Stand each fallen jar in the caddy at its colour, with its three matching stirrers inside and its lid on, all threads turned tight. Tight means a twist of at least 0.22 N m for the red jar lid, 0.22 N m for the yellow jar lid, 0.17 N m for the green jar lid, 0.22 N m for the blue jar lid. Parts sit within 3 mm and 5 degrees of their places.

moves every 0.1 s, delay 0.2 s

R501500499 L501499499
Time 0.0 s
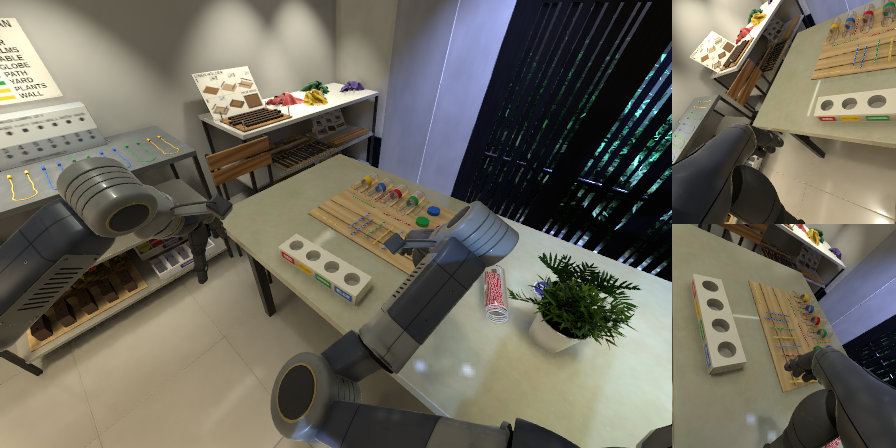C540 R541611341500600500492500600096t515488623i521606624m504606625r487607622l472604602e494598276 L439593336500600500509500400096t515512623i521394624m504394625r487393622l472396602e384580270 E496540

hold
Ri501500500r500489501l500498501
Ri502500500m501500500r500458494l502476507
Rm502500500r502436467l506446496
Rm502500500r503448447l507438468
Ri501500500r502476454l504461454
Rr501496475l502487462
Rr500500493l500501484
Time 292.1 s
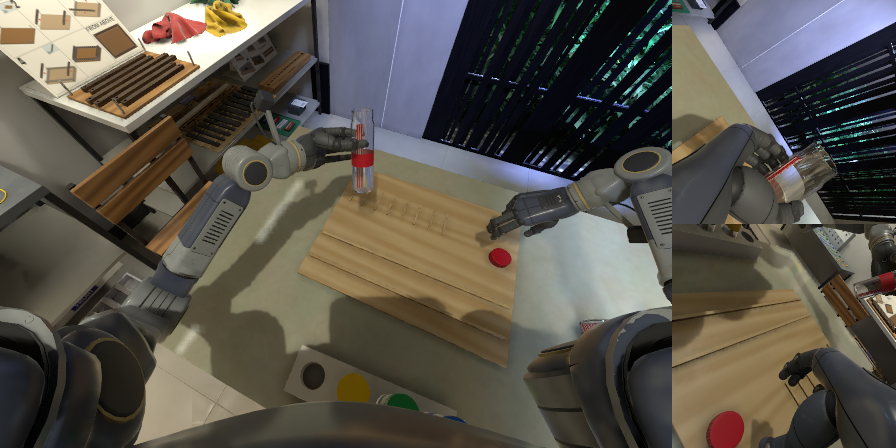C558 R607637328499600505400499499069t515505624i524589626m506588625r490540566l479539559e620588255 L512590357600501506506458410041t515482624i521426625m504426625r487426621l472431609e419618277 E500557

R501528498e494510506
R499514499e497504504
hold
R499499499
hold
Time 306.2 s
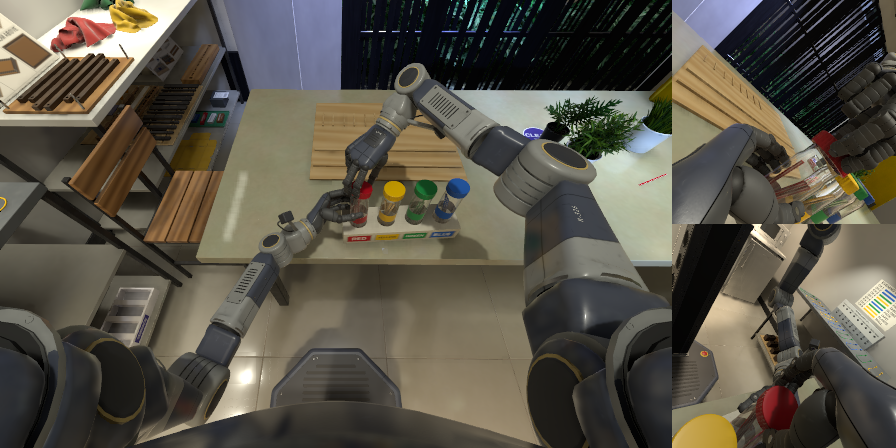C558 R514619349487598488431482430043t515514624i524572625m506573624r490543556l478542551e576571313 L513637350600500506506502400041t515483624i521427625m505427625r488426621l474431609e439632247 E500557

R497503497508500492500t504541488
R499503499505500496500
R501502500502500498500
hold
hold
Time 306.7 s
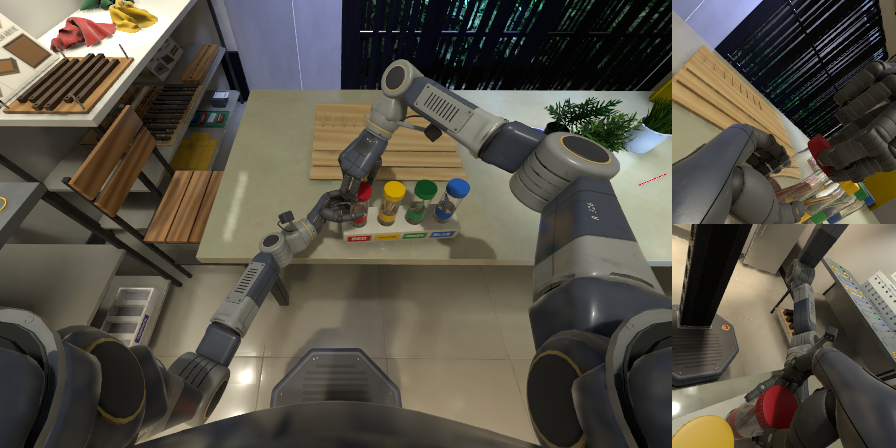C558 R514621349500600501430501429043t515514624i524572625m506573625r490543556l478542551e579568313 L514637350600500506506502400041t515483624i521427625m505427625r488426621l474431609e439632247 E500557

hold
R499501499500522500500t504535491i497485496m499485495e520502491
R499501499500545500500t504532493i498487497m500487496e541504480 Lt501460486m500512496
R501501499500553501500t504529494i498488497m500488496
R501501500500553502500t503527495i498489498m500489497e540499474
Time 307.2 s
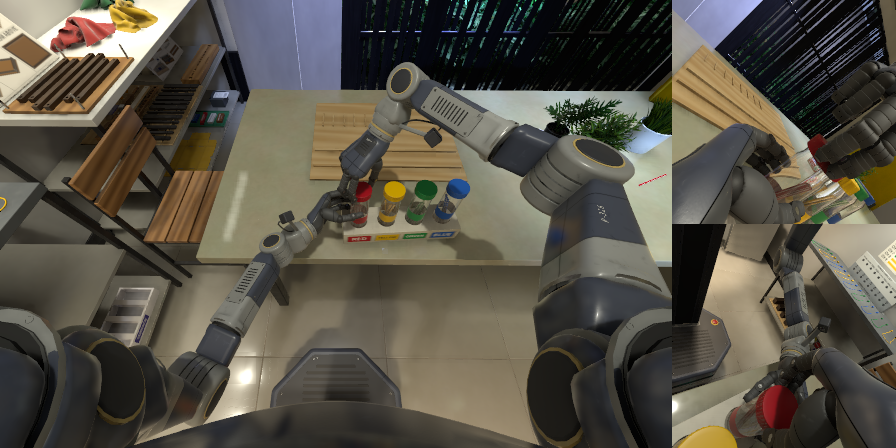C558 R514621349501600501416502446043t515514624i524573625m506573625r490543556l478542551e583569311 L514637350600500506506501400041t515483624i521427625m505427625r488426621l474431609e440632247 E500557

R500501500500549502500t503525495e532483479
R499501499500545501500t503524496i498490498m500490497e522458487
R499501499500540501500t503523496e507441495
R500501499500533501500i499490498e496444499
R501501499500528501500t503522496m500490497
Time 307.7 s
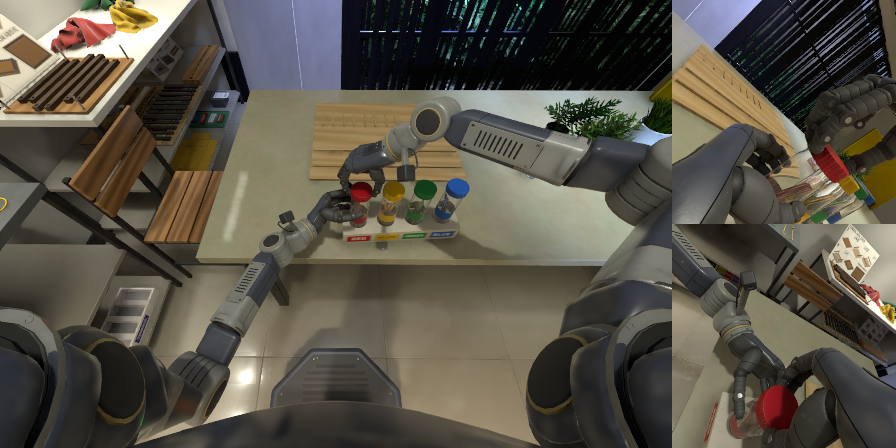C558 R513621350500600501408500540044t514514624i524573625m506573625r490543556l478542551e601553300 L514637350600501506506502400041t515483624i521427625m505427625r488426621l474431609e439632248 E500557

R501501498500527500500
R500501498500527500500m500490497
R499501498500527500500t504521497i498490498
R500501498500528500500
R500501499500529500500
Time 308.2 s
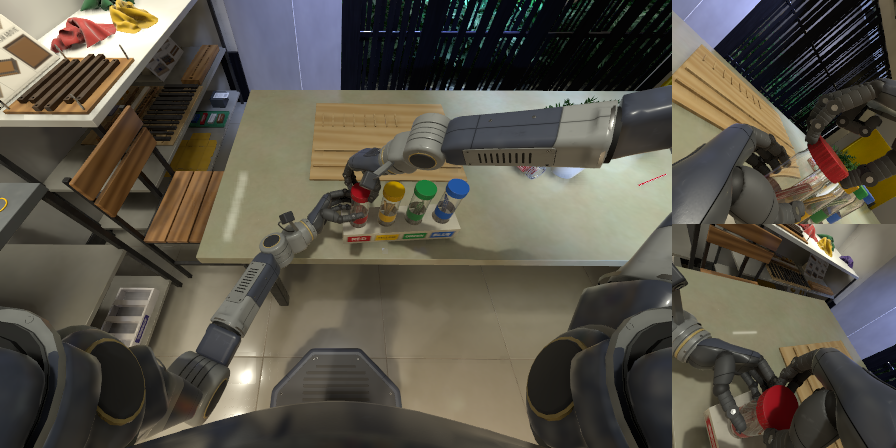C557 R514622350500600500440500580044t514515624i524573625m506574625r490543556l478542551e595535302 L514637350600500506506502400041t515483624i521427625m505427625r488426621l474431609e439632248 E500557

R500501499500536500500
R500501498500546500500e471507520
R500501498500552500500
R499501498500554500500e454510523
R499501498499554500500
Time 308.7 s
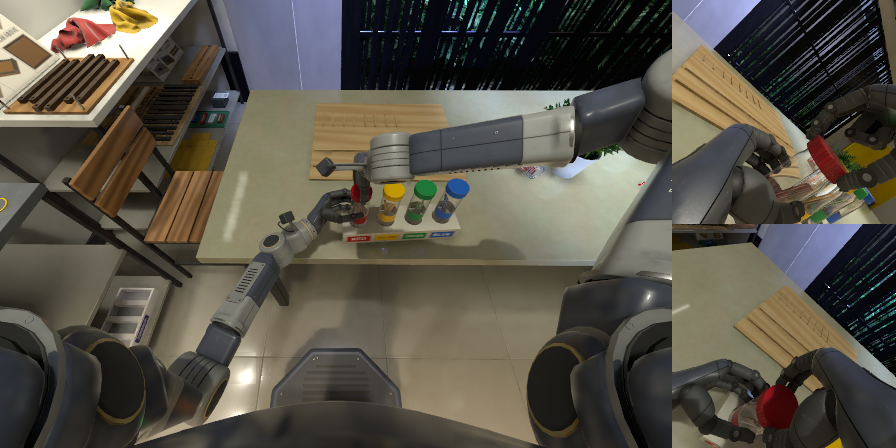C558 R514621350499600501511499599044t515515624i524574626m506574625r490543556l478542551e583539310 L514637350600501506506502400041t515483624i521427625m505427625r488426621l474431609e439632248 E500557

R499501497499553500500e457514516
R499501496499537499500
R499501497499516499500
hold
hold
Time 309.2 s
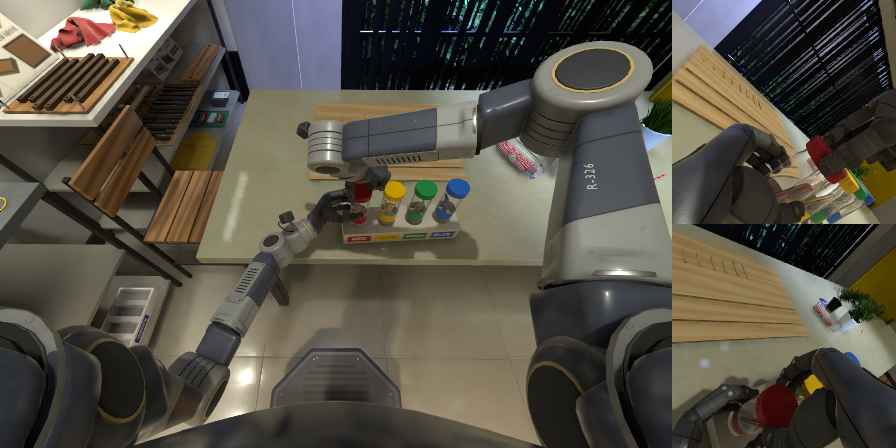C558 R515622350500600501575499566044t517515625i524575626m506574625r490543556l478542551e566544316 L514637350600500506506502400041t515483624i521427625m505427625r488426621l474431609e440632247 E500557

R499501498500499500500t500513498i499492499m500493498
R498501498500497500500t500503500i500498500m500498500
R498501497499495501500t500499500i500501500m500501500
R499501498499491501500t500497500i500502500m500502500 Ll499501500
R499501498499474500500t499496500i500503500m500503500e519491494
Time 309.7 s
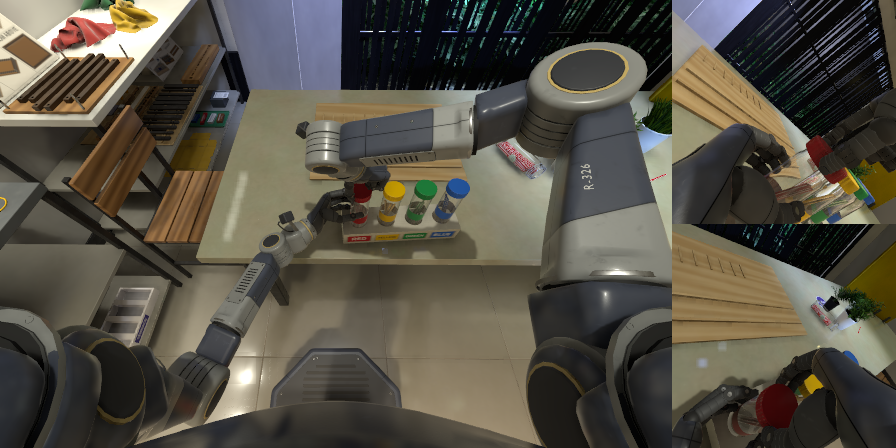C558 R514622350500600501573499568047t517515625i524577626m506576625r490543556l478542551e566544316 L514637350600500506506502400041t515483624i521427625m505427625r488426621l474431609e440632247 E500557

R500501499500457500500t499495500i499505500m500505500r500499501l500500501
R500499499500450500500t499496500i499506500m500507500r500498504e541489484
R500499499500448500500t499498500i499505499r500499503l501498505e543489480 Ll500502499
R501499499500448500500i500502500r500498506l500499503
R501499499500450500500t499500500m501500500r500500504l501498506e537493477 L499502499500500500500
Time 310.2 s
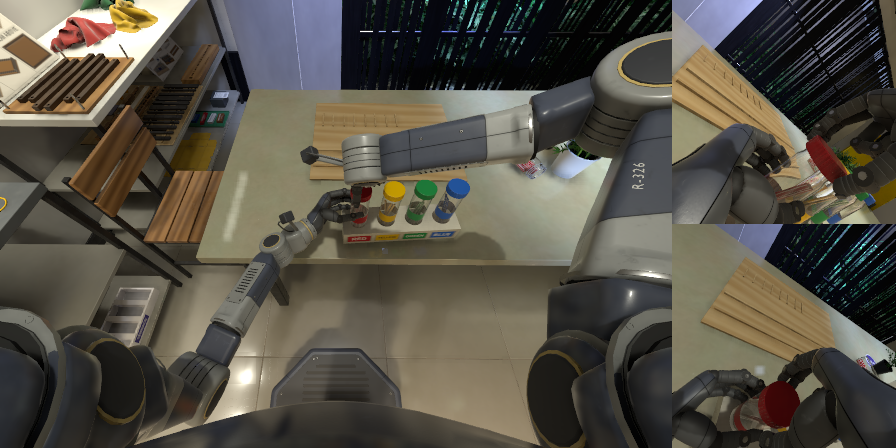C558 R514622349500600500506500600060t516509625i523584626m506584625r490542559l478541553e583539310 L514637350600501506506502400041t515483624i521427626m505427625r488426621l473431609e439632247 E500557

R500499500500459501500i501499500m500499500r500499503e522487482
R500499501500469501500m500499500r500500502l501499504
R500499500500474501500r500500502
R501499500500475501500r500500502
R501499501501475500500r500500502
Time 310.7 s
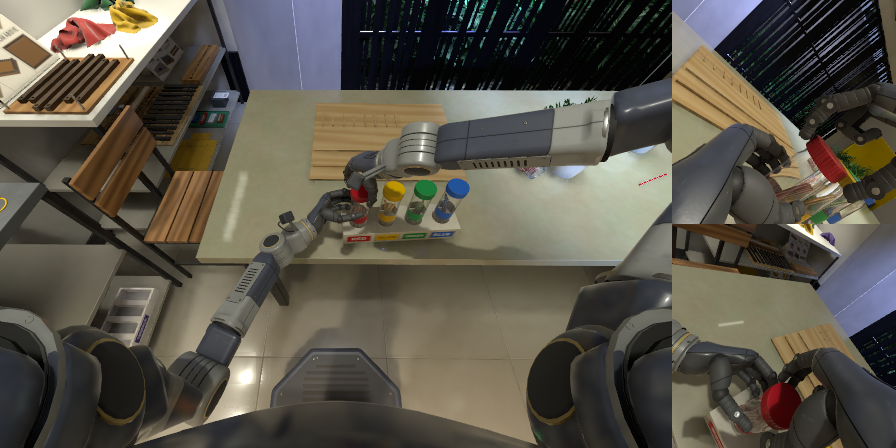C558 R514622349500600499438501579060t515509625i524584625m506584625r490541564l479539559e594534301 L514637350600500506506502400041t515483624i521427626m505427625r488426621l473432609e439632248 E500557

R500499501501475500500e519539497
R499500499500475500500e520555497
R500500499500475500500e511557499
R500499499501469500500e502559500
R500500499501461500500e489554506
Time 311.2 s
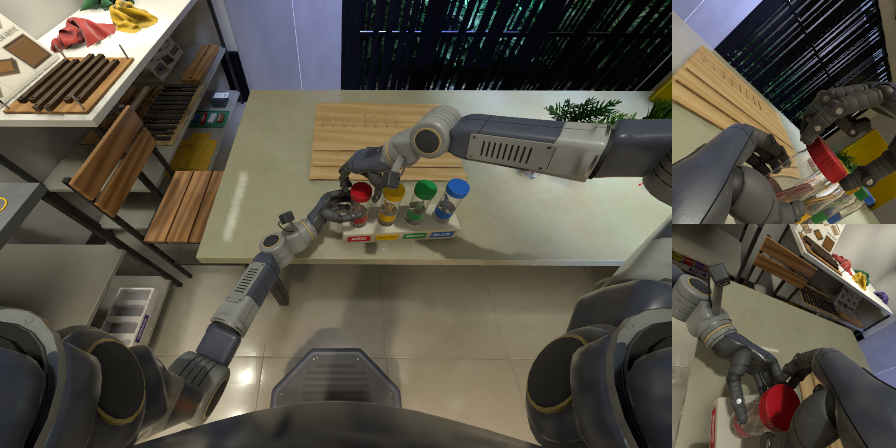C558 R514622349500600500409500542060t515509625i524584625m506584625r490541566l479539560e602555300 L514638350600500506506502400041t515483624i521427626m505427625r488426621l473432609e439632247 E500557

R500501499500456499500
R499500500500452499500
R499499500500449499500e459500527
R499500499501447499500
R499499499501457500500
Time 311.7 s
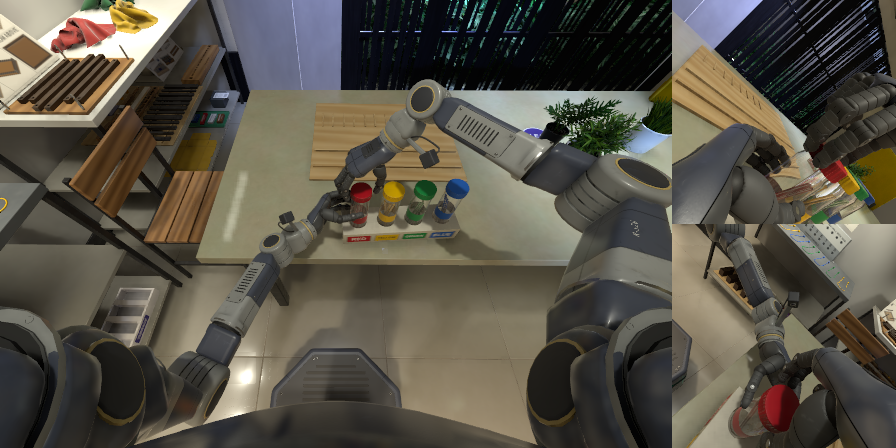C558 R514622349500600500408500460060t515509625i524584625m506584625r490541566l479539560e589570308 L514637350600500506506502400041t516483624i521427626m505427625r488426621l473432609e439632247 E500557

R499498499500479500500
hold
R501500499500499499500
hold
hold
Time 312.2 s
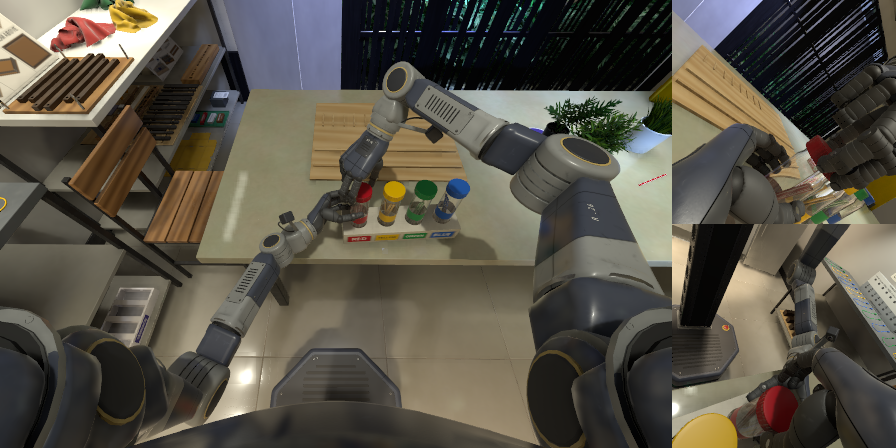C558 R514622349499600500431499428060t515509625i524584625m506584625r490541566l479539560e579569313 L514637350600500506506502400041t515483624i521427626m505427625r488426621l473432609e439632247 E500557

hold
hold
R500500500
hold
hold
hold
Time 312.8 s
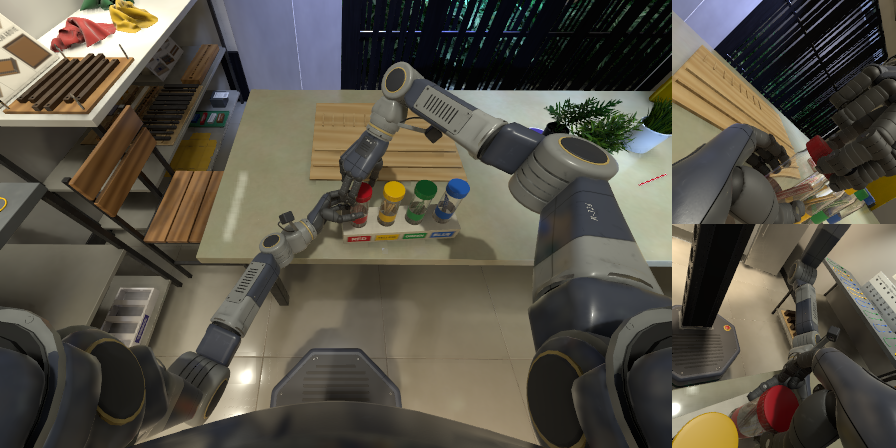C558 R514622349499600500431500428060t515509625i524584625m506584625r490541566l479539560e578569313 L514637350600500506506502400041t516483624i521427626m505427625r488426621l473432609e439632247 E500557

R500499499501501499500t500504500i500495500m500495500
R500499499501502499500
R500499500500504500500t500504500i500495500m500495500e502497500
R500500500500505501500t500504500i500495500m500495500
R500500499500506500500t500504500i500495500m500495500
R500500498500511500500t500504500i500495500m500495500
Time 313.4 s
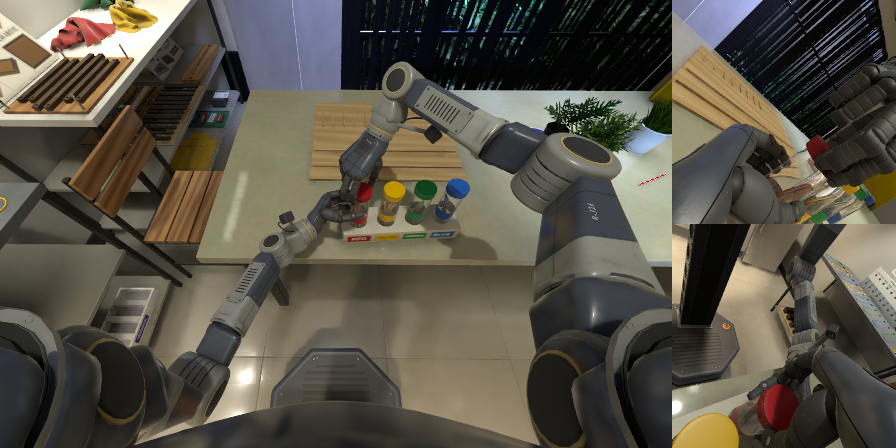C558 R514622350500600500427500431051t515513625i524579625m506579625r490541566l479539560e580568312 L514637350600500506506502400041t516483624i521427626m505427625r488426621l473432609e439632247 E500557

R500500499500527500500t500499500i500495500m500501500 Li499521494m500512497l501501500
R500500499500543500500t501504500i499498500m500498500e538503479
R501500499500550500500t502512498i499496499m500495498r500500498l500500498
R501500499500550501500t503520497i498493499m500491498r500500497l501500497e536492476
R499499500501546501500i499491498m500491497
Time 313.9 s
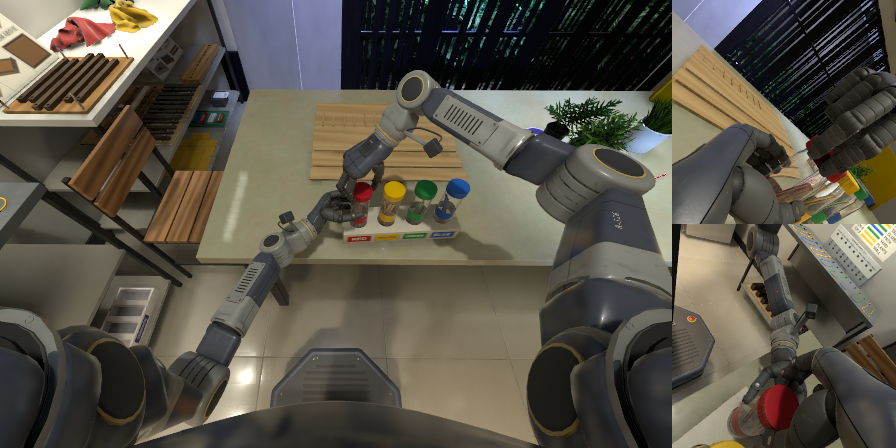C558 R514622349501600500406501465048t514513625i525574626m506577625r490541566l479539560e590570307 L514637350600500506506502400041t516482624i521427625m504426626r488426621l474431609e439632247 E500557

R498499500501541501500t502520496i499489498m500489497r500500497l501501497e516459491
R499499499500536501500r500500497e503436498
R500499499500531500500l500500498e491437502
R499499499500528500500t502519497r500500497l500500498
R500499498500527500500e486470503
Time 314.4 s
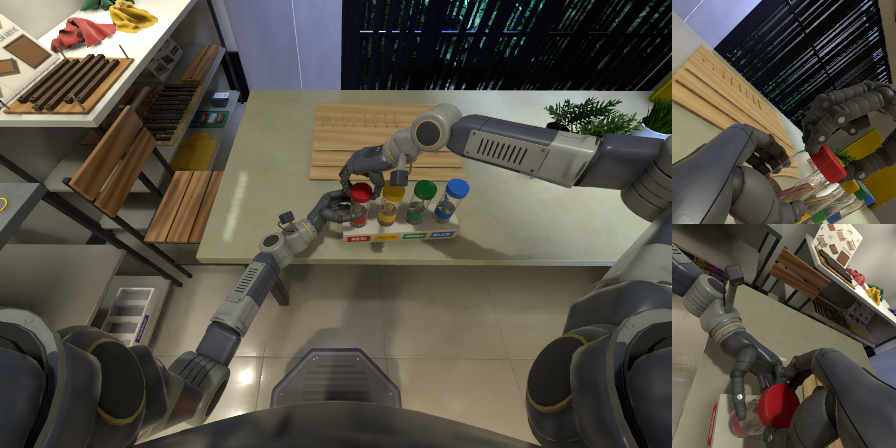C558 R514623350500600500413500550044t515516624i525575625m506576625r490541561l479540555e600546300 L514638350600500506506502400041t515482624i521427625m504426626r488426621l474431609e439632248 E500557

R500499498500528500500r500501497l500501498
R500499499500530500500 Lt500461487i500521494m500512496l500500501
R499500499500531500500
R499499499500533501500r499501498l500501498
R500499499500541500500e476509518
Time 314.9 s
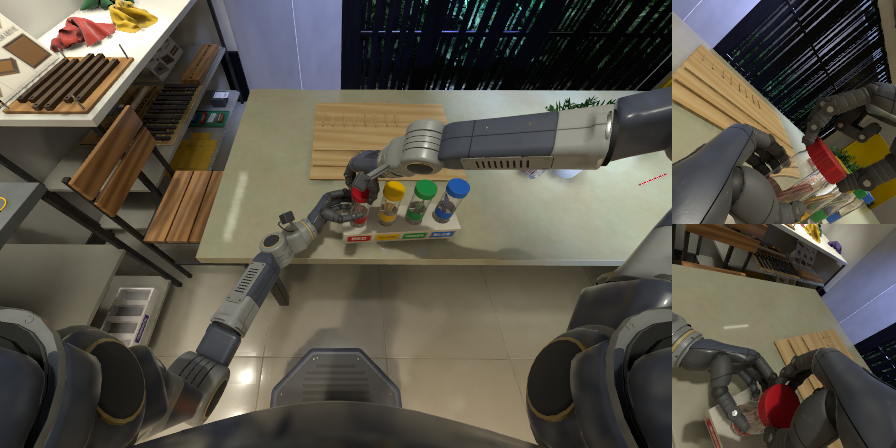C558 R514622349500600500451500587044t514516624i525575625m506576625r490541557l479540553e594538303 L514637350600500506506502400041t515483624i521427626m504427626r488426621l474431609e439632247 E500557

R500500499500549500500e464508523
R499499499500552500500
R499499498499552500500e455512521
R499500498499552499500t504519496i498489498r500501500
R500499497499547499500e461514513
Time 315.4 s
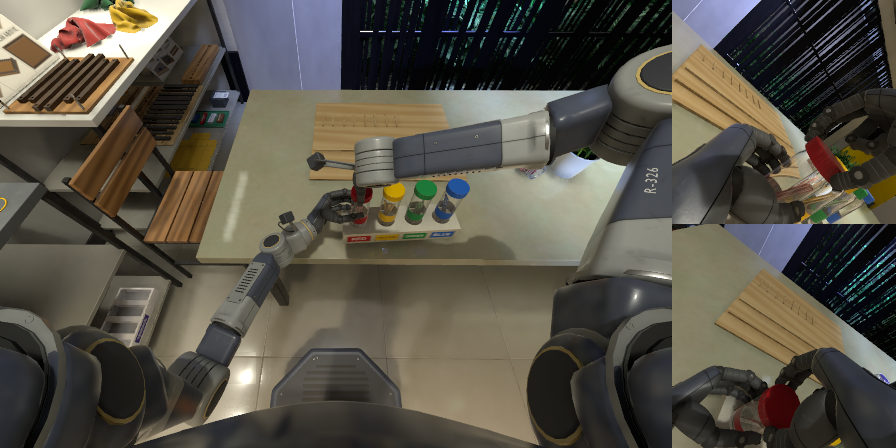C558 R514623350499600501532499595044t514516624i525575625m506576625r490542556l478541551e576543313 L514637350600500506506502400041t515483624i521427625m504427626r488426621l474430610e439632247 E500557

R500499497499528499500
hold
R500499497499502500500
hold
Rt501519497
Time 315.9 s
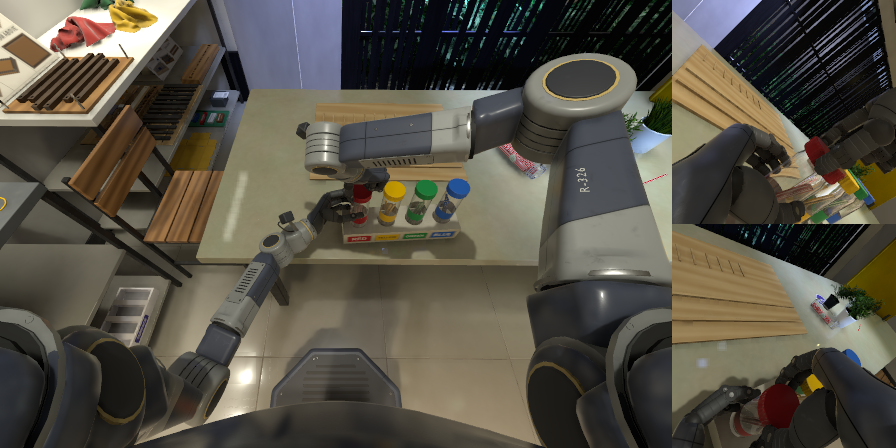C558 R514623350500600501576499566044t516516624i525575625m506576625r490543556l478541551e566547316 L514637350600500506506502400041t515483624i521427625m504427626r488426621l474431610e440632247 E500557

Rt500513498i498492499m500492499
R499499498499499500500t500504500i499498500m500498500
R499499498499497500500t500499500i500501500m500501500
R500499497499495500500t500498500i500502500m500502500
R500500497499490501500t500497500i500503500m500503500
R500500499499475501500t500495500i500504500m500504500e520491494
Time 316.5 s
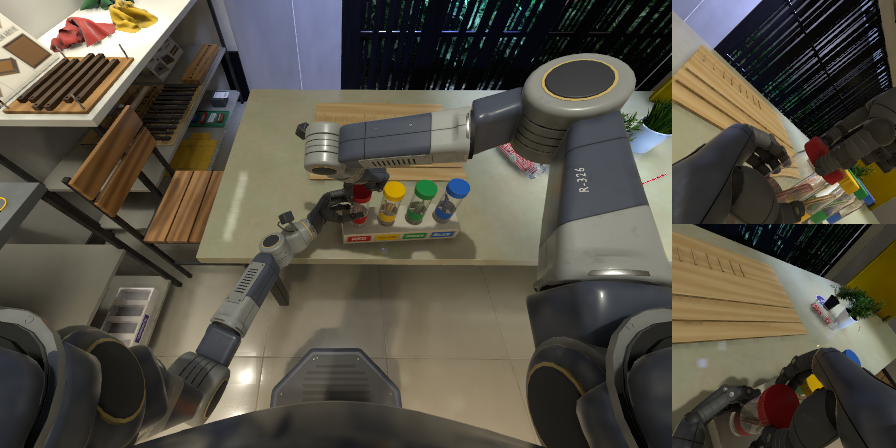C558 R514622350500600501574499567048t516515625i525577626m506578626r490543556l478541551e566546316 L514637350600500506506502400041t515483624i521427625m504427626r488426621l474431610e440632247 E500557

R500500500500461500500t499495500i499506500m500506500r500499502l501498503
R501499499500455500500t499497500r500498506l501498505e536490486
R501500498500453500500i499503500m500502500r500499505l500499504
R501500499500453500500r500499503l500500502e540491479
R500500499500455500500r500498503l500500502 Ll499501499
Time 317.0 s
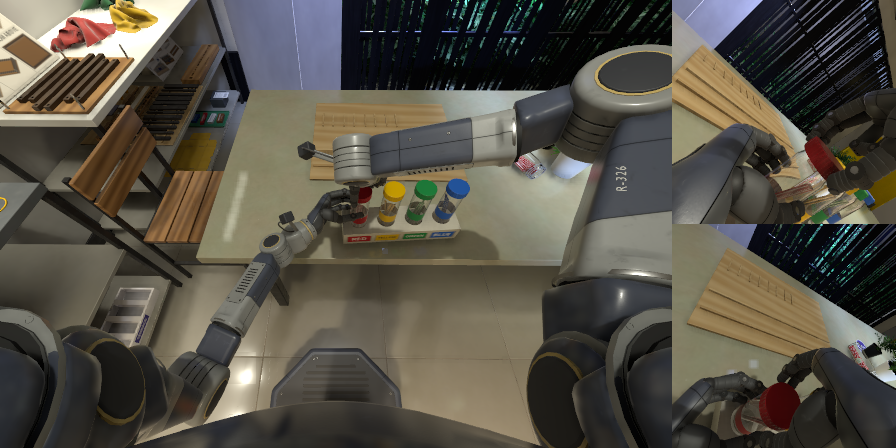C558 R514623350500600500521500598060t516510624i524584626m506584626r490541560l479539554e583542310 L514638350600500506506502400041t515483624i521427625m504427626r488426621l474431610e439632247 E500557

R500499499500459500500r500498504e526492482
R500499499500463501500r500499503e515484485
R501500500500467501500r500500502l500500502
R501499501500472500500r500501501
R500499501500475500500r500501501
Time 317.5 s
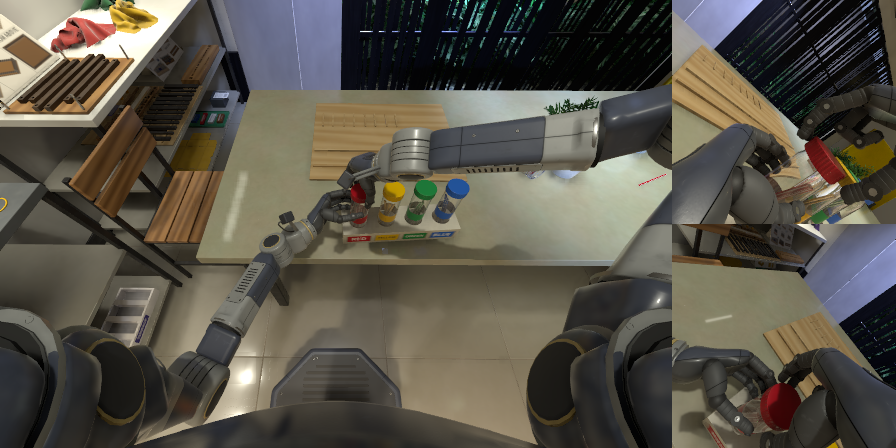C558 R514623349501600500451500587060t515509624i524584626m506584626r490539564l478539557e593536303 L514637350600500506506502400041t516483624i521427625m504427626r488426621l473431609e439632247 E500557

R499499500500476501500r500501501l501500501e517531497
R500500500500473501500l501500501e522556496
R500500499501470500500e516567497
R500500499501468500500e503563499
R500500500500463499500
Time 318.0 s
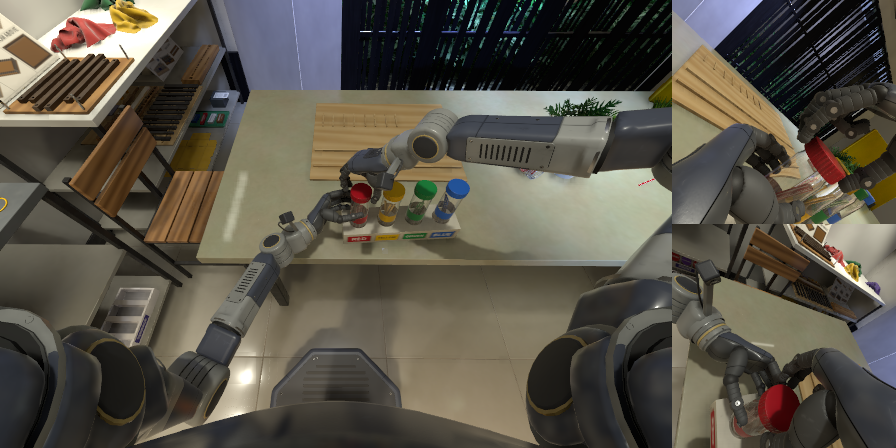C558 R514623350500600500412500547060t515509624i524584626m506584626r490540566l479539559e602555300 L514637350600500506506502400041t516483624i521427625m504427626r488426621l473431609e439632248 E500557

R500500499500457499500 Lt499460486l501502500
R499499499500468500500
R499499499500486500500
hold
R500500499
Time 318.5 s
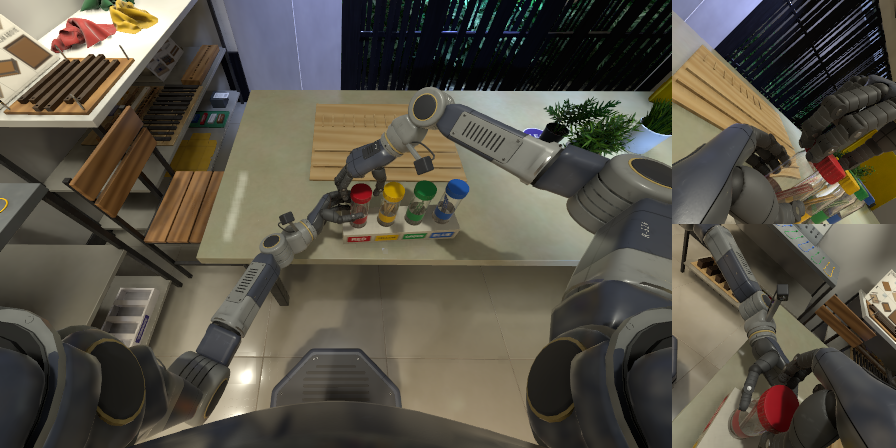C558 R514623349499600500401499488060t515509624i524584626m506584626r490540566l479539559e596570304 L514638350600500506506502400041t515483624i521427625m504427626r488426621l474431609e439632247 E500557

Rt500502500i500499500m500498500
R500500500501501500500t500505500i500496500m500495500
R500500500501502500500m500495500
R500500499500503500500t500505500i500495500m500495500
R499499499500504500500t499499500i500495500m500494500
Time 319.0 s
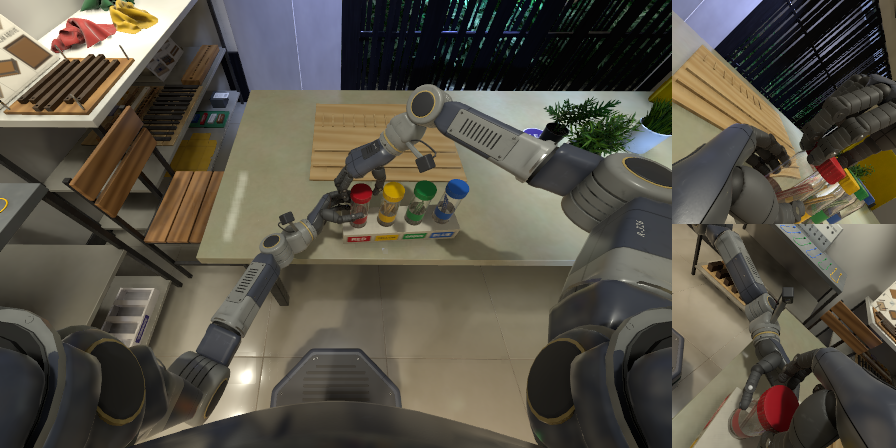C558 R514623350500600501401500487055t515512625i524582626m506581626r490540566l479539559e596570304 L514638350600500506506502400041t515483624i521427625m504427626r488426621l474431609e439632247 E500557

R499499499500506500500i500495500m500494500e503496499
R499499499500508500500t500499500i500494500m500494500
R500500499500520500500i500494500m500500499
R501500500500534500500i500494500e518480488
R500499499500537500500i500499500m500498499e513459493
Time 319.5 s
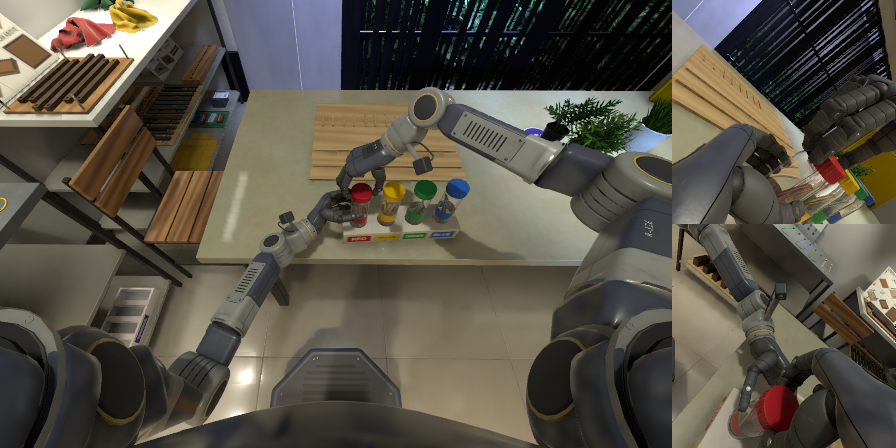C558 R514623349500600500400500501048t515511625i524574626m506574626r490540566l479539559e599567302 L514637350600500506506502400041t515483624i521427625m504427626r488426621l474431609e439632247 E500557

R500499499500532500500t501517498i499493498m500489498r500500498l500500499e502443498
R500500500501529500500t503531494i498485496m500483496r500500497l500500497e488438503
R501500500501527500500t503539489i498480494m499479493
R501500500500526500500r500500497
R501500500500525500500t503538489i497479494m499477492r500500497l501501498e484479505
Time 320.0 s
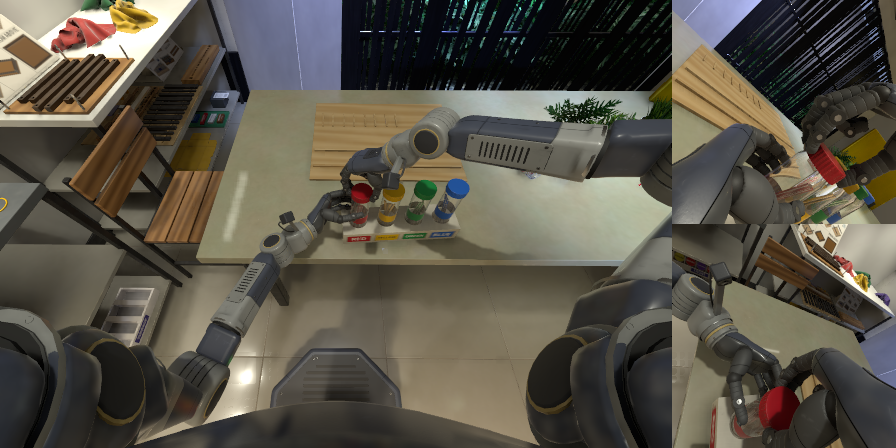C558 R514623349500600500419500558044t515515624i524572625m506575625r490540564l479539557e598540301 L514637350600500506506502400041t515483624i521427625m504427626r488426621l474431609e439632248 E500557

R501500499500525500500l501501498
R501500499500528500500r500500497l501501498
R500500499500535499500i497480494l500500498e485508513
R500501500499541500500r500501497l500500498e476508517
R500501499500545500500
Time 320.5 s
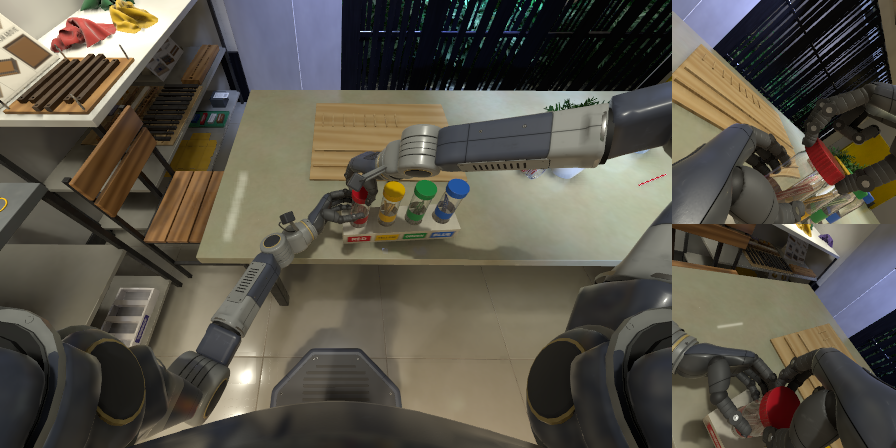C558 R514623349499600500457499590042t515515624i525571625m506574625r490540560l479540554e591537304 L514637350600500506506502400041t515483624i521427625m504427626r488426621l474431609e439632248 E500557

R500500498500545499500r500501498l500501498e464509521
R501500498499538499500
R501501498499529500500t508538488r500501498 Lt499461487l499501500
R501500497499520500500e482504507
R501500496499513499500t512538488m499476491r499501499
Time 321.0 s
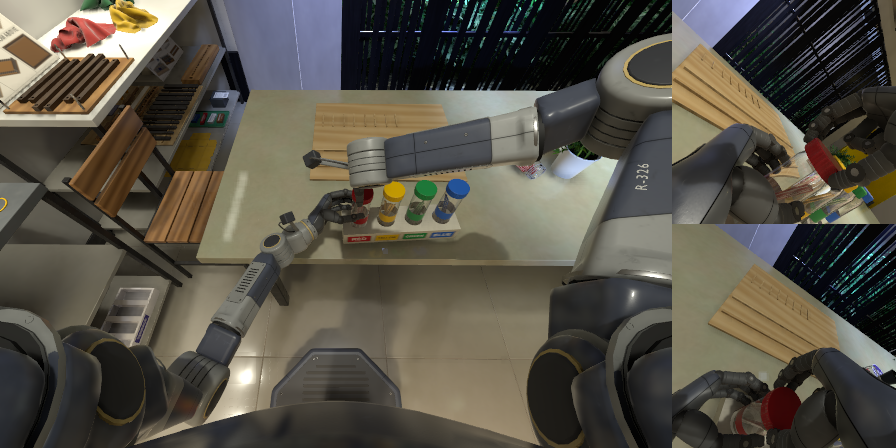C558 R514623350499600501530499595042t509516624i526570625m507575626r490541557l478541552e577541313 L514638349600500505505502400041t515483624i521427626m504427626r488426621l474431609e440632247 E500557

R501500496499510499500
R501500497498510500500t514538489r499501499 L498502501
R501500497498510500500
R500500496499510500500t515538489
R500500499500497500500 L500499499500500500500
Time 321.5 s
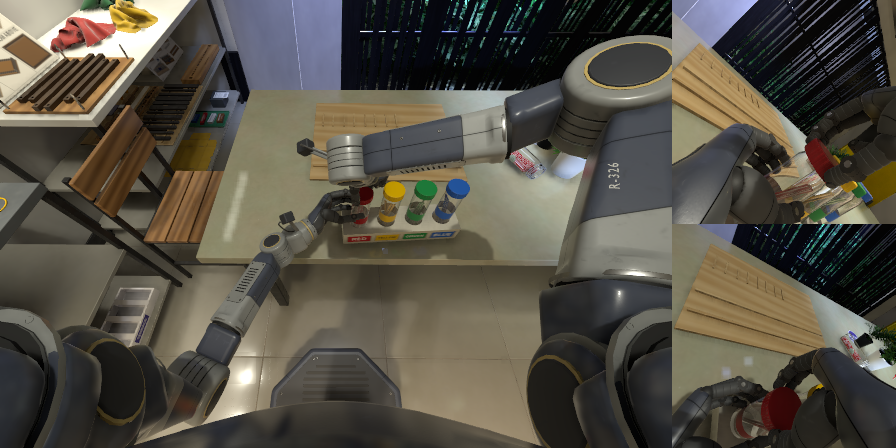C558 R514623350499600502549499587042t509516624i526569625m508575626r490542556l478541551e572542314 L514637349600500505505502400041t515483624i521427626m504427626r488426621l473431609e439632248 E500557

Rt517539488i495482494
hold
hold
hold
R500499498t508521497i498491498m498487497 L499500499t500479496i499511498m500506498r500502500l501501500
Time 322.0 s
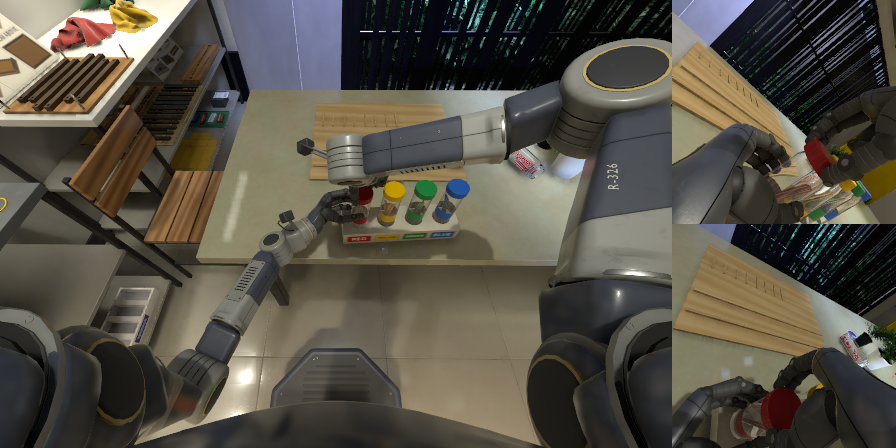C558 R514623350500600502547498588042t511515624i525569625m508574625r489543556l478541551e573542314 L514637349600500503503502400041t514483624i521427626m504426626r488426622l473430609e439632248 E500557

R500498498t501500500i501500500m500499500 L498500499t499500500i500501500m500501500r500501500l501500500
R500497499t500498500i500501500m500501500 L498500499t500502500i500499500m500499500r500499500l500498500
R500497499t500498500i500503500m501503500 L497500499t500502500i500497500m500497500r500497500l499497500
R500497499t500498500i499504500m500504500 Lt500502500i500496500m500496500r500495500l499496500
R500493499t501495500i499510500m500508500r500499502l500499502 L494498499t500506500i500492500m500492500r500492500l499488500
R501477499t503495500i499512500m499509500r500498506l500499504e504484495 L478495498t500513500i500486500m500486500r500485500l500484500
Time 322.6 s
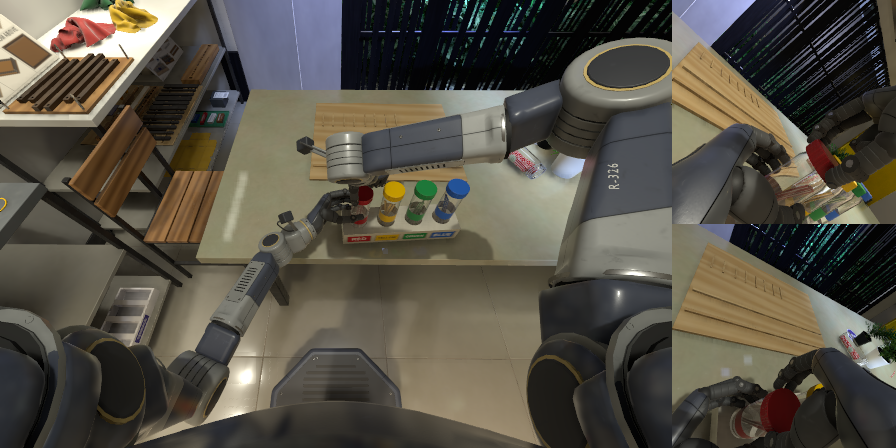C558 R514622350500600502548499588048t511512624i526572625m508577626r489543556l478541551e573542314 L513637349600500504504502400047t514486624i521424626m504424626r488424622l473428609e439632247 E500557

R505461497t503497500m499505500l500499503e509475490 L460489497t501510500i500489500m500489500r500489500l500486500
R521458491t503500500i499505500m499501499r501498504l501499505 L454476497t501505500m500494499r500494500
R537464487r500500504e542488478 L456464497
R543471486t501501500r500500504l501499504e548503477 L463460497t500499500l500498499
R542477487l500500502e545516478 L469461497
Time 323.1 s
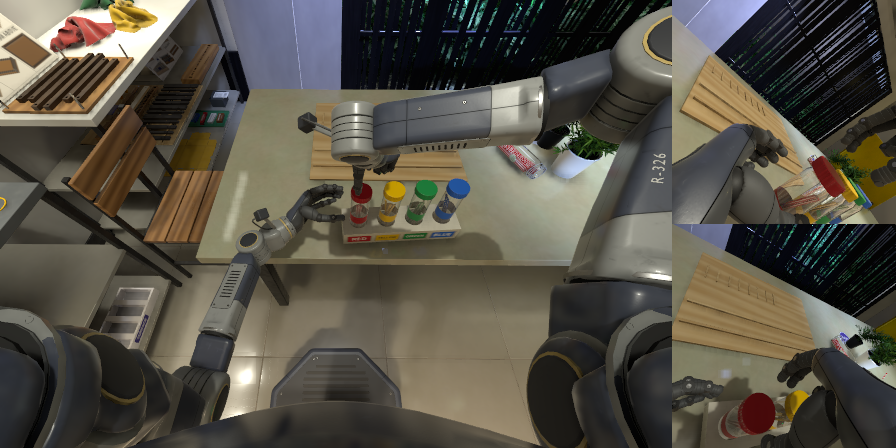C558 R518608349500600502548499587062t514508624i525584625m507585626r490540561l478540555e579533309 L499632349600500505505502400071t515497624i521411626m504411626r488410622l473410609e442632242 E500557

R534482489t500501500r500500502e538522481 L475467498
R525486491l500500501e529523485 L481475498
R513492495e515513492 L489486498l500501501
R504498498e504505498 L495495499
R500500499
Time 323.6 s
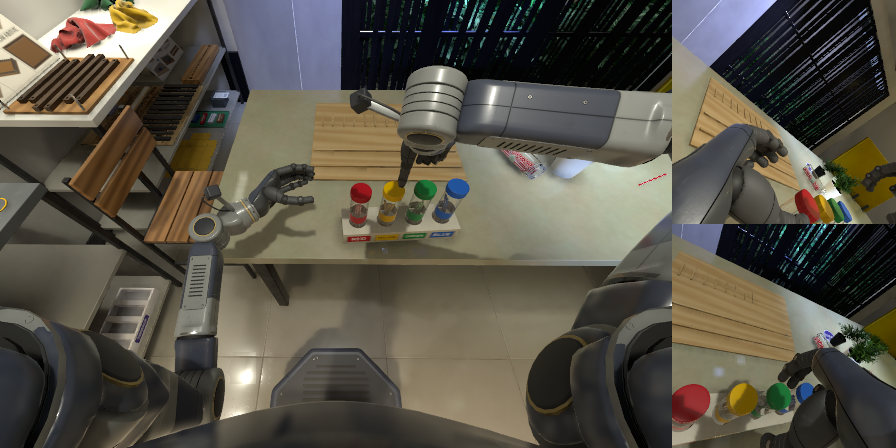C558 R538596343499600502548499587060t515509624i524584625m507584625r490540566l478539559e602541298 L482613348600501505505502400070t515496624i521411626m504411625r488410622l473408608e439632243 E500557

Ll500499500
hold
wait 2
L501500499
hold
hold
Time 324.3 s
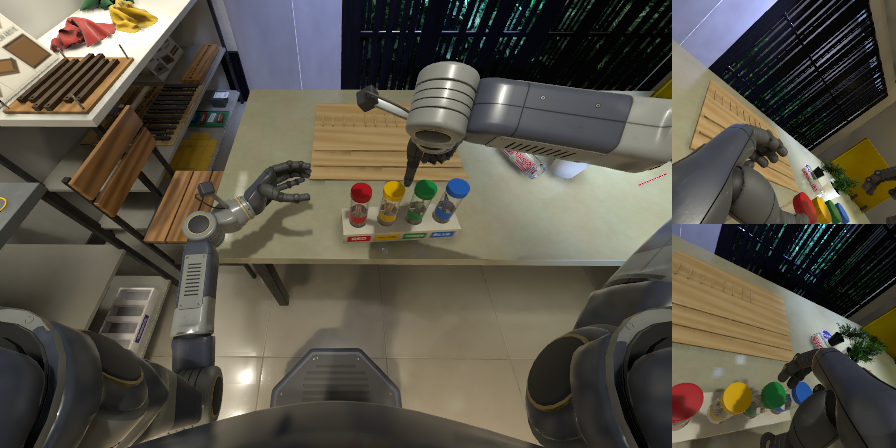C558 R539595343500600501548499587060t515509624i524584625m507584625r490540566l478539560e602541298 L482612348600500505505502400070t515496624i521411626m504411625r488410622l473409609e439632243 E500557

hold
hold
hold
hold
hold
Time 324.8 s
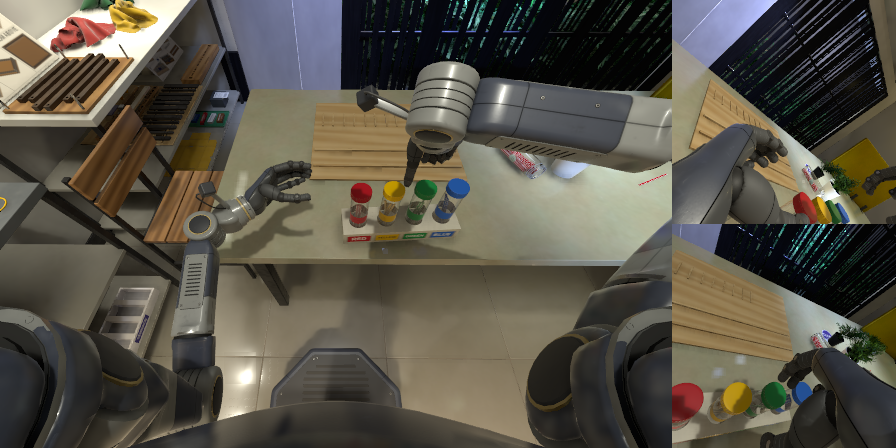C558 R539595343500600501548499587060t515509624i524584625m507584625r490540566l478539560e602541298 L482613348600500505505502400070t515496624i521411626m504411625r488410622l473409609e439632243 E500557

hold
hold
hold
hold
hold
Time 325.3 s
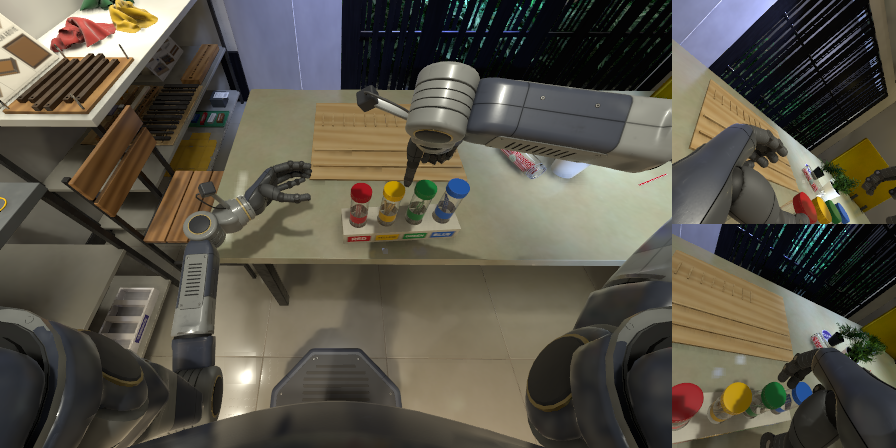C558 R539595343500600501548499587060t515509624i524584625m507584625r490540566l478539560e602541298 L482613348600500505505502400070t515496624i521411626m504411625r488410622l473409609e439632243 E500557

done
